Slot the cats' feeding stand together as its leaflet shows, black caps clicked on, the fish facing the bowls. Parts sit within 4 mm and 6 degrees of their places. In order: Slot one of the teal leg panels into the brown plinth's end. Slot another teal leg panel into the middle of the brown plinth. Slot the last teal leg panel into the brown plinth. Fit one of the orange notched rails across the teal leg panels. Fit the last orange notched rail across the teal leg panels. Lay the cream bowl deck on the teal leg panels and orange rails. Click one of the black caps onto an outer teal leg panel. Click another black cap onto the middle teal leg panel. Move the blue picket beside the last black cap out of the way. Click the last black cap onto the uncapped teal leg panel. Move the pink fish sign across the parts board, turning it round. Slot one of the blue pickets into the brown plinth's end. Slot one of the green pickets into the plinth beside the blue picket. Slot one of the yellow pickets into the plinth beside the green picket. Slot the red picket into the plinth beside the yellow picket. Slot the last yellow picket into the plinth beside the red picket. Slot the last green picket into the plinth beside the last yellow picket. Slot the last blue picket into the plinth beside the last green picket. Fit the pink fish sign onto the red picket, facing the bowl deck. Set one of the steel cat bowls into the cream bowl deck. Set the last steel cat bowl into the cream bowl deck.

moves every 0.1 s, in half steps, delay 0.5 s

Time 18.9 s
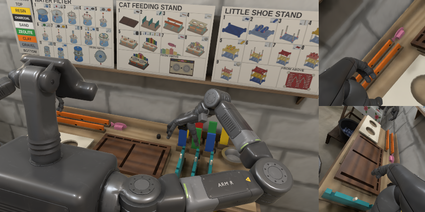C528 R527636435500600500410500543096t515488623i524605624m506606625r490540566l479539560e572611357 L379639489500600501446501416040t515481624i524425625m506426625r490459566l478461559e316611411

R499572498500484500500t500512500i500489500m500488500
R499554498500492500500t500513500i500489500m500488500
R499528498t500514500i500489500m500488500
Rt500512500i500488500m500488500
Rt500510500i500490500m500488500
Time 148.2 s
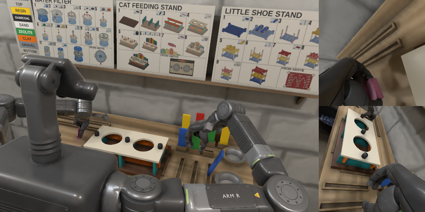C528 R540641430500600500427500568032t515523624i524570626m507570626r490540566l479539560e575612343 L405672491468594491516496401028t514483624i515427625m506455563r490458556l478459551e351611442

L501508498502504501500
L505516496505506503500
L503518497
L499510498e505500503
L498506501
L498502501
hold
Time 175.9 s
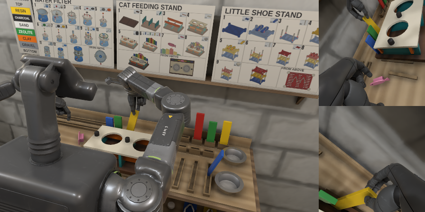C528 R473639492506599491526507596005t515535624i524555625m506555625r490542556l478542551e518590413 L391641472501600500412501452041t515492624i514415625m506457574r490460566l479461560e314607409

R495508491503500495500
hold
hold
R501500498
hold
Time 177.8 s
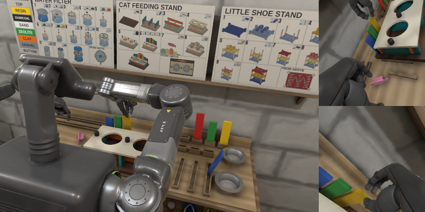C528 R471634485523597509524485596021t515528624i524564626m506564626r490542558l478541553e520583411 L390641472501600500412501452041t515492624i514415625m506457574r490460566l479461560e314606409

R610492501506500507500e569512450
R612492500505500505500l501500501e562512448
R612490500505500505500e557514449
R613490502508500506500e554520448
R612494500508500506500l500499501e548520449
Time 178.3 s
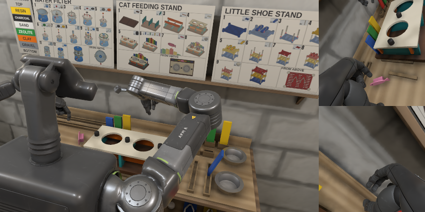C528 R499631486517597515525481595024t515527624i524566626m506566626r490540565l478540558e542585399 L391641472501600500412501452041t515492624i514415625m506457574r490460566l479461560e314606409

R612492500508500506500e541518453
R612492500506500507500
R608496501506500507500
R600502501507500504500
R570520499
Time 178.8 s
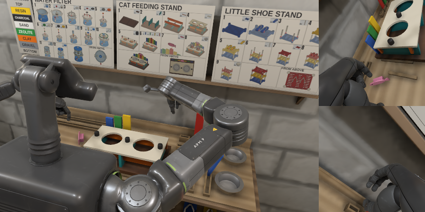C528 R527629487512597521526477594024t515527624i524566626m506566626r490540566l479539559e556589385 L391641472501600500412501452041t515492624i514415625m506457574r490460566l479461560e314606408

R535532499502502501500
R510526497
R501508498
hold
R501498498
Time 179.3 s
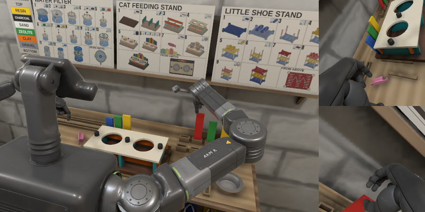C528 R552630488508596525527474593024t515527624i524566626m506566626r490540566l478539560e564595377 L391641472501600500412501452041t515492624i514415625m506457574r490460566l479461560e314606408

hold
R500506500t500504500i500494500m500494500
R498520501500498500500e499500502
R498524499t500504501i500494500m500494500
Rt500504500i500494499m500494499
Rt500504500i500494500m500494500
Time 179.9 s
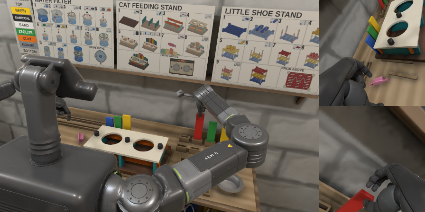C528 R554634488508596526528473592024t515527624i524566626m506566626r490540566l478539560e564597376 L391641472501600500412501452041t515492624i514415625m506457574r490460566l479461560e314606408

Rt500506500i500494500m500494500
Rt500501500i500495500m500495500
Rt500504499i499498499m500498499
Rt501510496i498496498m500496497r500500498l501501498
Rt502516494i498495497m500495496r500500497
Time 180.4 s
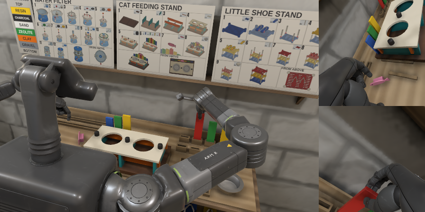C528 R554638488508596526527473593009t515533625i524557625m506557625r490540566l478539560e564597376 L391641472501600500412501452041t515492624i514415625m506457574r490460566l479461560e314606408

Ri498494497m499494496l501501497
R499494498t501515495i499493497m499493496r500500497l501500497
R499476498t501514496m499493497r500500497
R498458494504500499500l500500498
R496454476513500496500r500500497l500500498
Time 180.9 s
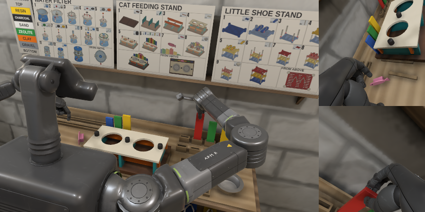C528 R554638488508596525527474593006t515534624i524555625m507555625r490540565l479539558e564597376 L391641472501600500412501452041t515492624i514415625m506457574r490460566l479461560e314606408

R487460462521498494500
R470470460515490496500r500501497l500501498
R454480469501480498500
R440488479490474501500
R434490485484470502500i498493498r500501498l500501498e492480510
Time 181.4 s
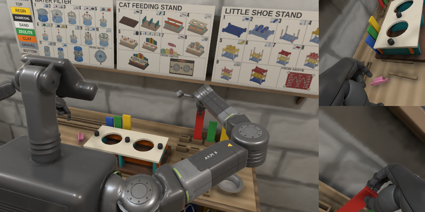C528 R553632487509595529526470592006t515535624i524555625m506556625r490540561l479540555e565596374 L391641472501600500412501452041t515492624i514415625m506457574r490460566l479461560e314606408

R423490490478470504500e484474525
R414490495474474505500e476474542
R404494506473484507500r500502499e465476560
R398498516474494511500e452476573
R401498525477508513500e442474574
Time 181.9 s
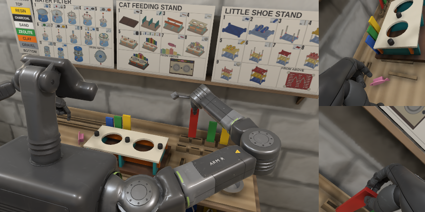C528 R541627480505595531510469595005t515535624i524555625m506555625r490541558l478541552e567594369 L391641472501600500412501452041t515492624i514415625m506457574r490460566l479461560e314606409

R407502530477520513500e432476579
R412504535477526513500e424480579
R414504536478528512500e419482574
R418502535480528512500
R420506532482526511500
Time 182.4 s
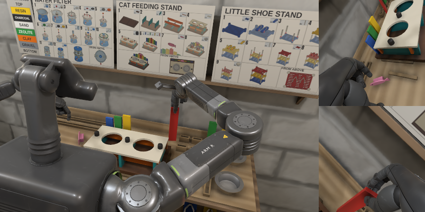C528 R516627482494599509501491600005t515534624i524555625m506555625r490543556l478541551e557588384 L391641472501600500412501452041t515492624i514415625m506457574r490460566l479461560e314606408

R435514526486520508500
R453522517493512504500
R477516506
hold
hold
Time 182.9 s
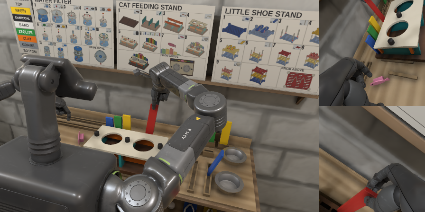C528 R494628491484598492524512596005t515534624i524555625m506555625r490543556l478541551e537584402 L391641472501600500412501452041t515492624i514415625m506457574r490460566l479461560e314606408

R501496498500500500500
hold
hold
R497502497499500504500
R493506496498500507500
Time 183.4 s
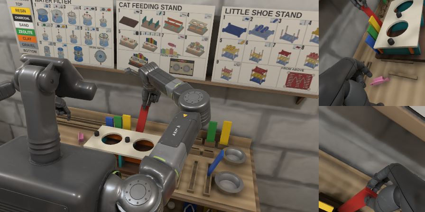C528 R487632493481598490529516594005t515534624i523555625m506555625r490543556l478541551e531586406 L391641472501600500412501452041t515492624i514415625m506457574r490460566l479461560e314606408

R495508497498500507500
R497508497
R501506498
R501504498
R508502500
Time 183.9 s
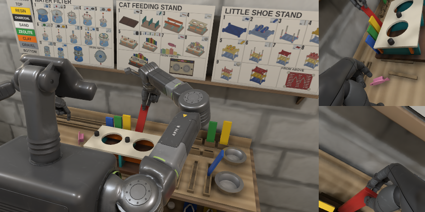C528 R486632493479597489529517594005t515534624i523555625m506555625r490543556l478541551e530586407 L391641472501600500412501452041t515492624i514415625m506457574r490460566l479461560e314606408

R513500501
R512498499504500499500
R506496490507500496500
R491494474516500489500e518478483
R476492459525498485500e520462474
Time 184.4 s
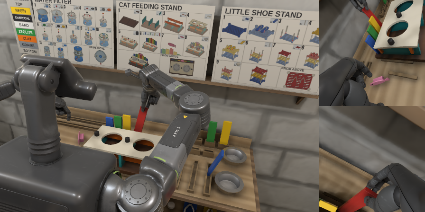C528 R486634493478597488529518594005t515534624i523555625m506555625r490543556l478541551e531588407 L391641472501600500412501452041t515492624i514415625m506457574r490460566l479461560e314606408

R462496452525496479500e507464481
R457500456523496477500e490470492 Le502494501
R456508462521498478500
R464508468517500481500
R482512478509500489500
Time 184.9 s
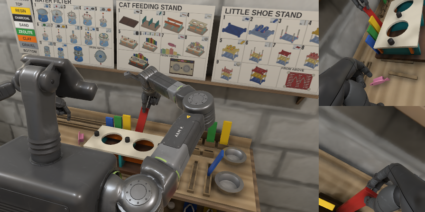C528 R485634490484599498529506595005t515534624i523555625m506555625r490543556l478541551e535584403 L391641472501600500412501452041t515492624i514415625m506457574r490460566l479461560e314607408

R493508489
R501504496500500500500
hold
R501500498
hold
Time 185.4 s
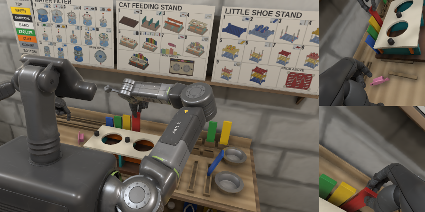C528 R476636482501599515527485595005t515534624i523555625m506555625r490543556l478541551e532578403 L391641472501600500412501452041t515492624i514415625m506457574r490460566l479461560e314606408

hold
Rt500508498i500497499m500497499
R501498498t500499500i500499500m500499500
R501496498i500501500m500501500
R501490498t500499500i500502500m500502500
R501472498t500499500i500503500m500503500
R510456497502500499500t500498500i500503500m500503500
R545458496t500493500i500509500m500509500r500499504l500499503e523484477
R584474496t500495500e548494464
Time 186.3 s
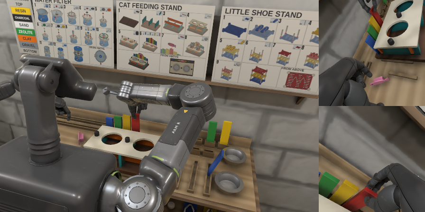C528 R476636482501599515527485595007t515533625i524555626m506555625r490543556l478541551e532578403 L391641472501600500412501452041t515492624i514415625m506457574r490460566l479461560e314606408

R611490496502502499500r500498507l501498506e564506455
R617498495i500503500e568516452
R617504495t501500500r500500503l500500503e563520451
R617504495r500500502l500500502e559522451
R617502495501500498500r500500502l500500502e553520450
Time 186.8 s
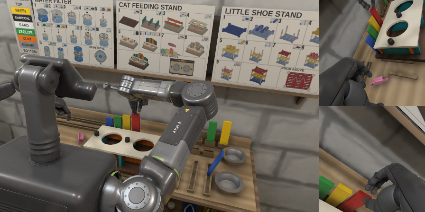C528 R482629482502599515527485595018t514528625i524562626m506562625r490542558l478541552e537576398 L390641472501600500412501452041t515492624i514415625m506457574r490460566l479461560e314606408

R619502494e548520449
R619504494e543522453
R619502496502502499500r500499501
R617502495
R617504495
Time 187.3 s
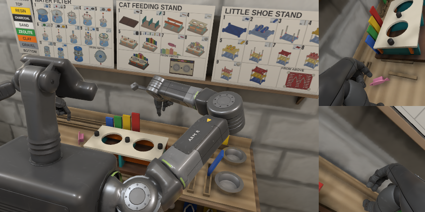C528 R511630481502599516527484595024t515527625i524566626m506566625r490541564l478540558e553580385 L391641472501600500412501452041t515492624i514415625m506457574r490460566l479461560e314606408

R617502495504500499500e523518469
R617502495
R617502495501502498500
R615504495501502498500
R615506495
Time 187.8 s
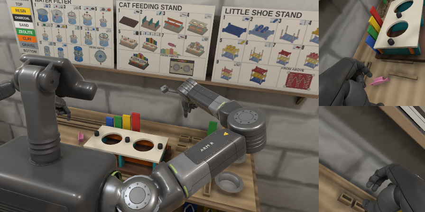C528 R542631480504599517528483595024t515527625i524566626m506566625r490540566l478539559e563587374 L391641472501600500412501452041t515492624i514415625m506457574r490460566l479461560e314606408

R605512496
R574526496e502518501
R539538498501500498500e502516499
R514526498e502512499
R502508499e499502498
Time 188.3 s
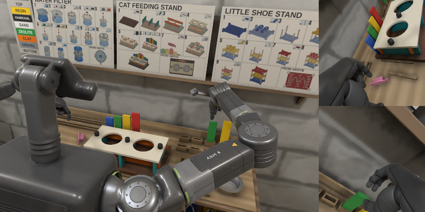C528 R572632480505598518528481594024t515527625i524566626m506566625r490540566l478539559e567592369 L391641472501600500412501452041t515492624i514415625m506457574r490460566l479461560e314606408

hold
hold
hold
R499498498
R499500498t500504500i500497500m500497500
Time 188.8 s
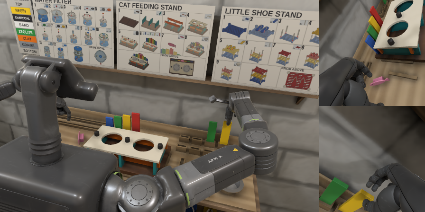C528 R585639479506598519528480594024t515527625i524566626m506566625r490540566l478539559e567596369 L391641472501600500412501452041t515492624i514415625m506457574r490460566l479461560e314606408

R498510499t500506500i500494500m500495500
R496522499m500495500
R497518497t500505500i500494500m500495500
R499506496t500505500i500494500m500495500
Rt500505500i500494500m500495500
Rt500505500i500494500m500495500
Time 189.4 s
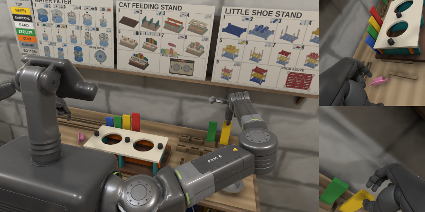C528 R585640479506598519528480594019t515530625i524564626m506564625r490540566l478539559e567596369 L391641472501600500412501452041t515492624i514415625m506457574r490460566l479461560e314606408

Rt500503499i499497499m500499499
Rt500509497i499496498m500497498r500500499l501500499
Rt501515495i498494497m500495497r500500497l501500497
Rt502516494i498493497m500493497
Rt502516495i498492497r500500497
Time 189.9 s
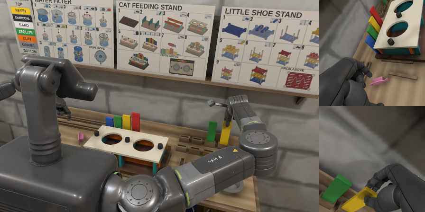C528 R585643479506598519528480594007t515534625i524557626m506557626r490540566l478539559e568597369 L391641472501600500412501452041t515492624i514415625m506457574r490460566l479461560e314606408

Rm499492497r500500497l500500498
Ri499491497l500500498
R498496499r500500497l500501498
hold
Ri498492497r500501497l500501498
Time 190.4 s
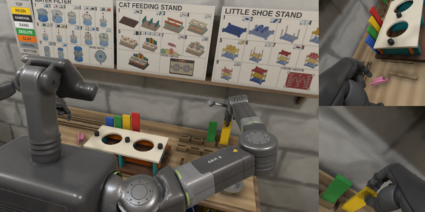C528 R585643479506598519528480594005t515536624i523556626m507557625r490540563l479539556e568597369 L391641472500600500412501452041t515492624i514415625m506457574r490460566l479461560e314606408

hold
hold
R499476498r499501498l500501498
R499454498
R494440493
R485442483499500502500r500502499
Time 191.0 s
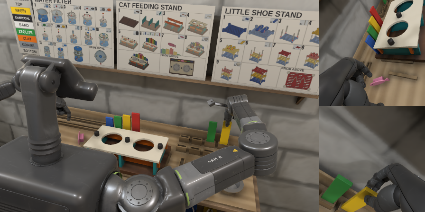C528 R584643479506598519528480594005t515536625i524556626m506557626r491540558l479541553e568597369 L391641472501600500412501452041t515492624i514415625m506457574r490460566l479461560e314606408

R463450463497500503500
R439462444495500504500e511476451
R418472444493500506500
R406478460489500507500
R397492489488500508500
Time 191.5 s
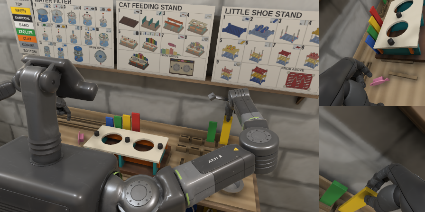C528 R583633478505598519528481594005t515536625i524556626m506556626r490542556l478542551e567594368 L391641472501600500412501452041t515492624i514415625m506457574r490460566l479461560e314606408

R394502515486500510500e479476543
R394508529486500510500e470474558
R395508533486500510500e464476566
R397508533486500510500e460480567
R397508533487500512500e457484568
